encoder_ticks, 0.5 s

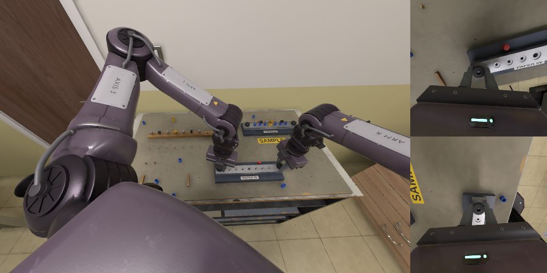R joints 96 11 -112 71 -72 12 15, 551 -52 77, 0 0 -100, -69 -72 0, 25. L joints 112 39 -128 123 -62 2 7, 383 161 77, 0 0 -100, 31 -95 0, 27. Torso joints 797. Base. Head 36 50. Camera 120 46 624, 52 38 -77, 59 -81 0
3143,2175,776,2861,1228,2187,2216,25,3323,2487,597,3443,1348,2073,2129,27,797,0,0,2048,2458,2614

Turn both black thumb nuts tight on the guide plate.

3141,2172,778,2860,1227,2184,2930,16,3322,2491,598,3444,1347,2071,1434,16,797,0,0,2048,2457,2614
